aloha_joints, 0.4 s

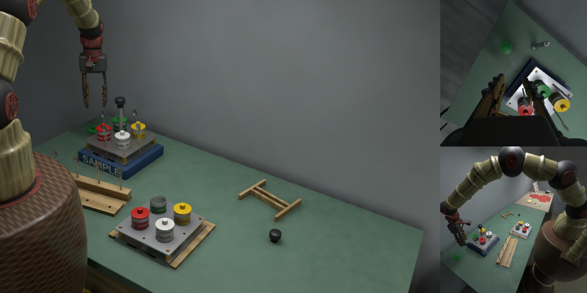R joints -38 47 23 60 0 51 -10, 616 450 177, 0 -1 -100, 74 -67 0, 45. Torso joints 387. Base. Camera -297 -838 896, 69 52 -50, 64 -77 8
[-0.655, 0.812, 0.405, 1.041, -0.004, 0.883, -0.179, 0.34, 0.387, 0.000, 0.000, 0.000]

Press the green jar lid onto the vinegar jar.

[-0.694, 1.120, 0.297, 0.766, -0.004, 0.947, -0.125, 0.34, 0.387, 0.000, 0.000, 0.000]
